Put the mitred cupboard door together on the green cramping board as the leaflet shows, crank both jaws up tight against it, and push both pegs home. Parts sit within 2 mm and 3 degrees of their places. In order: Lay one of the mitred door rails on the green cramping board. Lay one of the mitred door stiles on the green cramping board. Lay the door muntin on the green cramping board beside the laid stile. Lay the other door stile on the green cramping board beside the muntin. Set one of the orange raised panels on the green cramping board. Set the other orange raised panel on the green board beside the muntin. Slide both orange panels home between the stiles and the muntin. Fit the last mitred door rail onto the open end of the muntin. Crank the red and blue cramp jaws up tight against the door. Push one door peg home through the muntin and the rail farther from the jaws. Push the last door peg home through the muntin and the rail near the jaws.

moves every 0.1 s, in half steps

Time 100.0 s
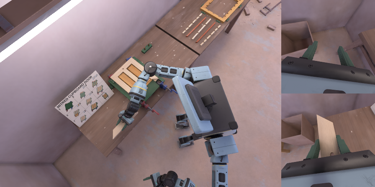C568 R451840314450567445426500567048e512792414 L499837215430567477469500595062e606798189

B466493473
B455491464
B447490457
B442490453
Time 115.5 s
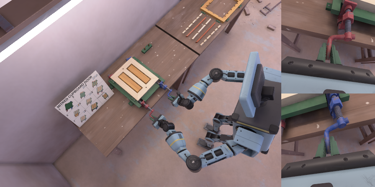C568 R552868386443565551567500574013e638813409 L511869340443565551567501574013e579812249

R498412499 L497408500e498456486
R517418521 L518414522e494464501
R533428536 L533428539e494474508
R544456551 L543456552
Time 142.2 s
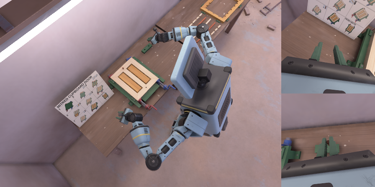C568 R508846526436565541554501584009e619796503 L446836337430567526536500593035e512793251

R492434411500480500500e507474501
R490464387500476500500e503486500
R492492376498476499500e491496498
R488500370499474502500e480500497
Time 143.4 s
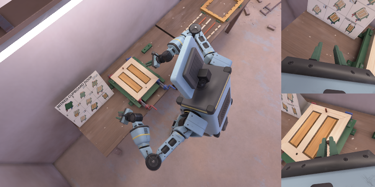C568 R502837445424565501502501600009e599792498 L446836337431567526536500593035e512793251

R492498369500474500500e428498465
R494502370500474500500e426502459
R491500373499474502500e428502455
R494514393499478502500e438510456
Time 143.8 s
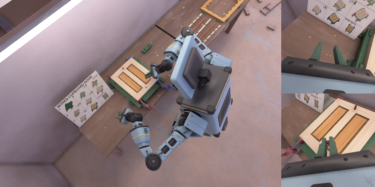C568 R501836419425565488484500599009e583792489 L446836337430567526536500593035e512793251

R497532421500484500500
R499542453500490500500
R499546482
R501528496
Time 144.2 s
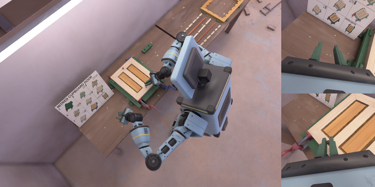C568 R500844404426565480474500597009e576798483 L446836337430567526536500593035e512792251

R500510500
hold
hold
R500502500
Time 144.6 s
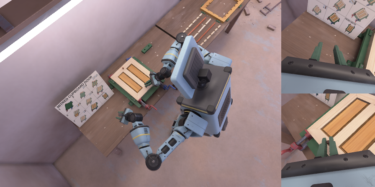C568 R500846404426565480474500597009e576799483 L446836337430567527536500593035e512792251

R502506501
R502510501
R502510501
R502510501e500500500
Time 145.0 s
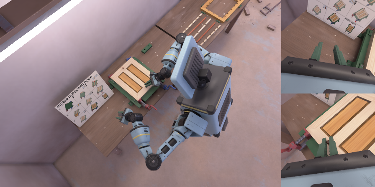C568 R500848404426565480474500597009e576801483 L446836337430567526536500593035e512792251

R500510500
R501510498
R501512498
R500512500
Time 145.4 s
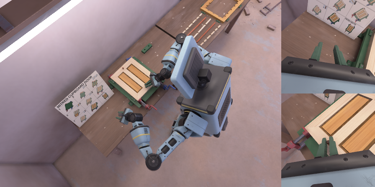C568 R500850404426564480474500597009e576802483 L446836337430567526536500593035e512792251

R500512500
R502514501
R503512500
R503512500
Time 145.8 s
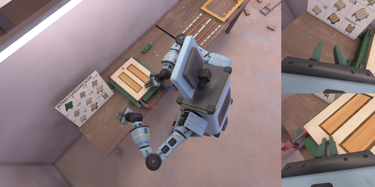C568 R500852404426564480474500597009e576804483 L446836337430567526536500593035e512792251

R503514500
R503514500
R503514500
R503512500
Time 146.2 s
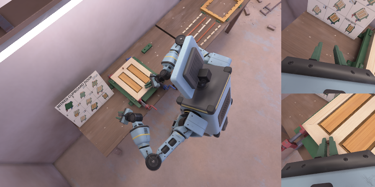C568 R500855404426564480474500597009e576806483 L446836337430567526536500593035e512792251

R503512500
R503510500
hold
R500500500500500500500
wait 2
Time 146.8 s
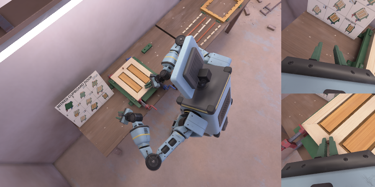C568 R500855404426564480474500597009e577807483 L446836337430567526536500593035e512792251

hold
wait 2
R503500500500500497519
hold
hold
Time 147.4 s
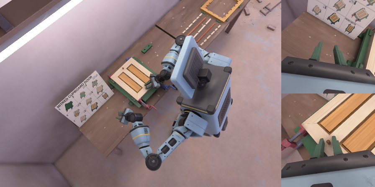C568 R501856404426565480474501597028e576806483 L446836337430567527536500593035e512792251

hold
hold
hold
hold
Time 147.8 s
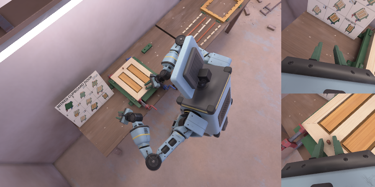C568 R501855404426565480474501597028e576806483 L446836337430567526536500593035e512792251

R502484501
R503458500
R519432505e510452513
R546414513e525438523
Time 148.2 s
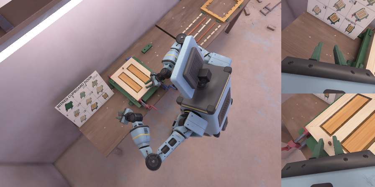C568 R502847405426565480474501597028e577801484 L446836337430567527536500593035e512792251

R567410518e542438534
R581418521e552444537
R572434519e549454529
R553454514e538470520
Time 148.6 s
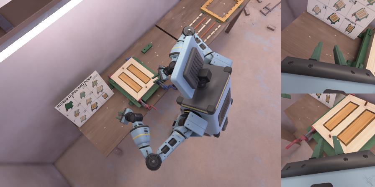C568 R518830409426565480474501597028e588789492 L446836337430567527536500593035e512792251

R531472509e526480513
R512490504
hold
hold
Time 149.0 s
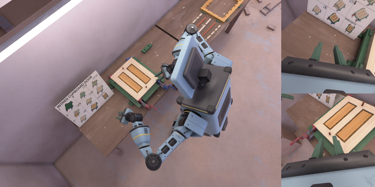C568 R522826410426565480474501597028e591786493 L446836337430567526536500593035e512792251

hold
hold
hold
hold
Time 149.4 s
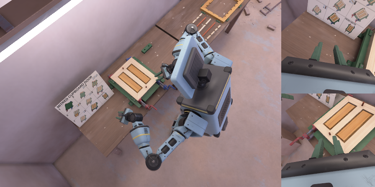C568 R522826410426565480474501597028e591786493 L446836337430567526536500593035e512792251

hold
hold
hold
hold
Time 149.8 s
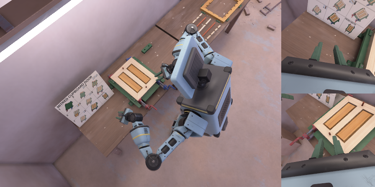C568 R522826410426565480474501597028e591786493 L446836337430567526536500593035e512792251

done
